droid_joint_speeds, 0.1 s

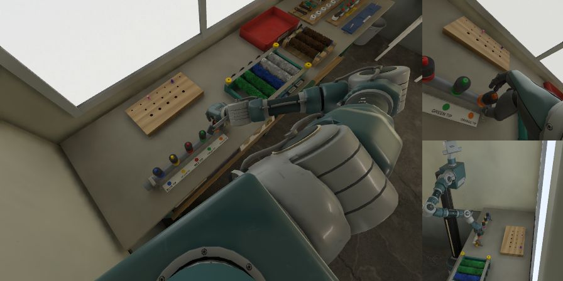R joints 15 74 -59 122 11 -47 72, 395 -264 110, 0 -2 -100, 100 4 0, 45, tips 15 17 125, 24 77 125, 6 77 125, -10 41 62, -22 40 57. Torso joints 905. Base. Head -34 66. Camera 100 -40 753, 34 -23 -91, -57 -82 0

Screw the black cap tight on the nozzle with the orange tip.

[0.44, 0.19, -0.39, -0.25, 1.06, 0.96, -1.78, 0.53, 0.000, 0.000, 0.000, 0.000, 0.000, 0.000, 0.000, 0.000, 0.000, 0.000, 0.000, 0.000, 0.000, 0.000, 0.000, 0.000, 0.000, 0.000, 0.00, 0.00, 0.00]
